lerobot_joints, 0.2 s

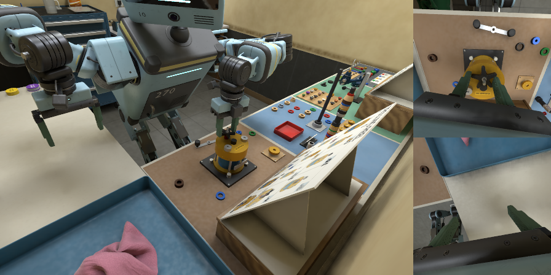R joints 68 128 -22 131 125 -83 20, 295 -439 211, 0 0 -100, 0 -100 0, 110. L joints 141 7 -93 92 -74 88 73, 466 -40 145, 0 0 -100, 20 98 0, 48. Torso joints 288. Base. Camera 862 -513 577, -57 55 -61, 66 75 6
{"right_j1.pos": 68.3, "right_j2.pos": 127.8, "right_j3.pos": -21.9, "right_j4.pos": 130.7, "right_j5.pos": 124.6, "right_j6.pos": -82.7, "right_j7.pos": 20.2, "right_grip.pos": 100, "left_j1.pos": 140.5, "left_j2.pos": 6.9, "left_j3.pos": -93.1, "left_j4.pos": 91.5, "left_j5.pos": -74.3, "left_j6.pos": 88.5, "left_j7.pos": 72.5, "left_grip.pos": 43, "t1.pos": 287.9, "forward.pos": 0.0, "left.pos": 0.0, "turn_left.pos": 0.0}

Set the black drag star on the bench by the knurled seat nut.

{"right_j1.pos": 68.3, "right_j2.pos": 127.8, "right_j3.pos": -21.8, "right_j4.pos": 130.7, "right_j5.pos": 124.7, "right_j6.pos": -82.8, "right_j7.pos": 20.2, "right_grip.pos": 100, "left_j1.pos": 142.9, "left_j2.pos": 6.8, "left_j3.pos": -96.0, "left_j4.pos": 91.2, "left_j5.pos": -71.8, "left_j6.pos": 86.0, "left_j7.pos": 97.4, "left_grip.pos": 34, "t1.pos": 287.8, "forward.pos": 0.0, "left.pos": 0.2, "turn_left.pos": 0.0}
